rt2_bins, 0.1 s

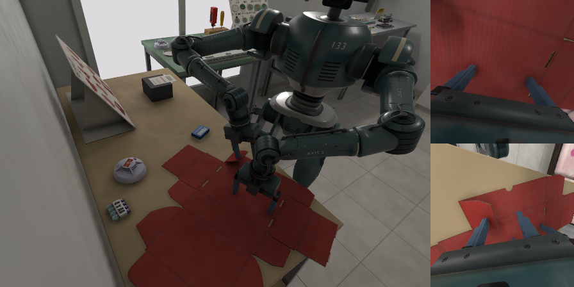R 392 -56 60, 0 35 -94, 0 94 35, 60. L 509 37 15, 0 0 -100, -1 100 0, 110. Base. Camera 964 146 620, -65 -38 -66, -55 83 8

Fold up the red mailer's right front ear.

0 128 130 124 132 128 128 115 128 128 128 128 128 128 0 128 128 128
